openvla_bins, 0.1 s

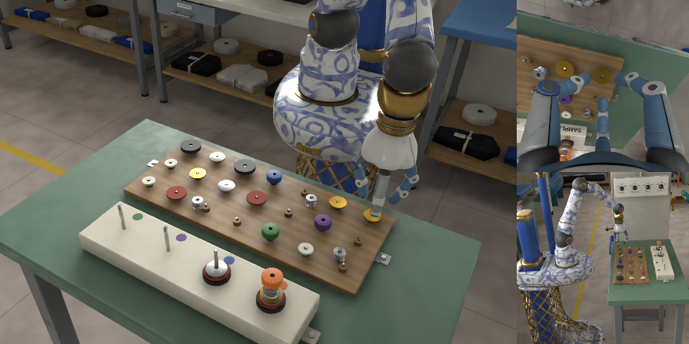R 210 47 844, -3 79 61, 67 47 -57, 42, tips 0 -29 147, 25 15 147, -25 15 146. Base. Camera 1498, 2 -79 -62

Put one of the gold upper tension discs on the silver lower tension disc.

128 129 129 128 128 128 75 128 128 128 128 128 128 128 128 128 128 128 128
